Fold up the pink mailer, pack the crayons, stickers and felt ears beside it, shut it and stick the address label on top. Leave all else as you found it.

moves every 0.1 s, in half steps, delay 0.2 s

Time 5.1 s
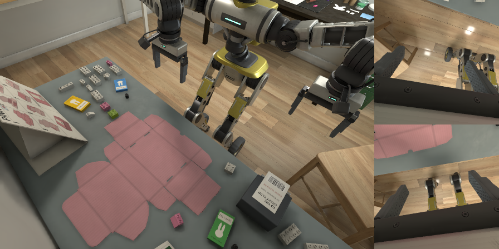C552 R489618395500600500424500565110e465574462 L594614340500600500424500565110e649568386

hold
R500494500 L500494500
R500482500e500482500 L500482500e500482500
R500466500e500464500 L500466500e500464500
R500454500e500456500 L500454500e500454500
R500448500e502454500 L500446500e498452501
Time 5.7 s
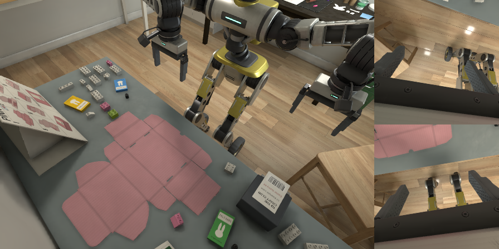C552 R489615395500600500424500565110e466573462 L594611340500600500424500565110e648566386

R500454500e502456500 L500454500e500456500
R500458500e500458500 L500458500e500458500
R500460500e500460500 L500460500e500460500
R500466500e498462500 L500464500e500464500
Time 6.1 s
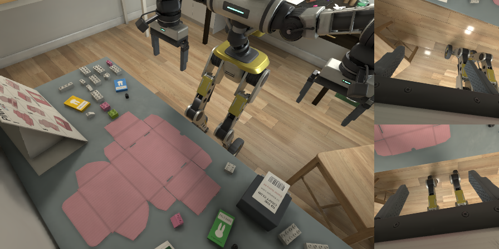C552 R489604395500600500424500565110e466563462 L594600340500600500424500565110e648556386

R500478500e496470501 L500478500e502472499
hold
hold
hold
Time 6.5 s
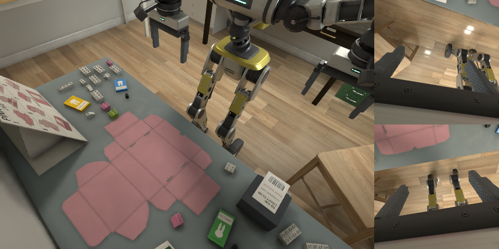C552 R489598395500600500424500565110e466555462 L594593340500600500424500565110e648548386

hold
hold
hold
L502500500
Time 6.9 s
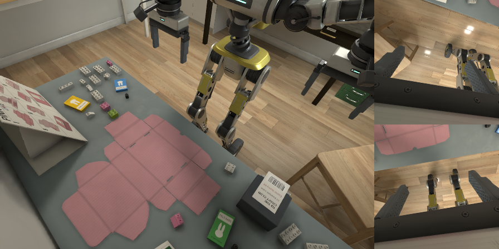C552 R489598395500600500424500565110e465555462 L594594340500600500424500565110e649548386

L504500501500498502500
L506502500501494504500
L508504500503492505500e509508504
L511506499503490505500e511508507
L510506501502488507500e516514508
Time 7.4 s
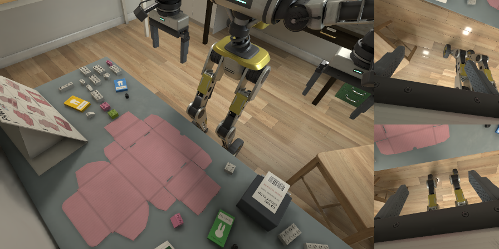C552 R489598395500600500424500565110e465555462 L595594340498600500422498563110e650550386

L510508501502488509500e519520507
L510512501503488511500e519524507
L510514502505486512500e519526507
L505514503505484512500e517530504
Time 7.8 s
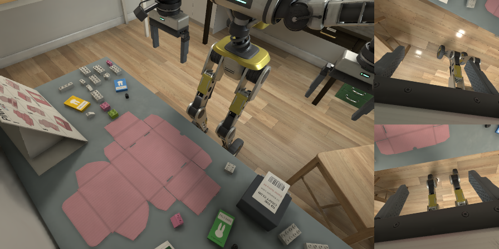C552 R489598395500600500424500565110e465554462 L597596340492600502417492556110e653553388

L501516504507484514500e518536502
L497520503509486515500e516538502
L491522504509486515500e511538499
L484522506508488517500e507544496
